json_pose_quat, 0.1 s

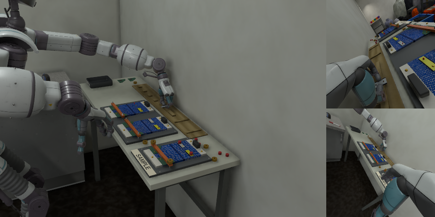R 297 -532 195, 0 0 -100, 83 56 0, 119, tips 21 -14 152, 30 130 154, 6 130 155. L 864 -2 3, 0 -2 -100, -10 100 -2, 2, tips 24 -42 133, 27 -74 135, 9 -55 83. Base. Camera 49 -1585 824, 41 81 -42, 90 -44 2
{"right": {"position": [0.297, -0.532, 0.195], "rotation": [0.001, 0.467, 0.884, 0.002], "gripper": 0.119, "thumb": [0.021, -0.014, 0.152], "index": [0.030, 0.130, 0.154], "middle": [0.006, 0.130, 0.155]}, "left": {"position": [0.864, -0.002, 0.003], "rotation": [0.002, 0.048, -0.999, 0.012], "gripper": 0.002, "thumb": [0.024, -0.042, 0.133], "index": [0.027, -0.074, 0.135], "middle": [0.009, -0.055, 0.083]}, "base": [0.000, 0.000, 0.000]}

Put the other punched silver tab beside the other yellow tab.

{"left": {"gripper": 0.000, "thumb": [0.024, -0.042, 0.132], "index": [0.027, -0.073, 0.134]}}
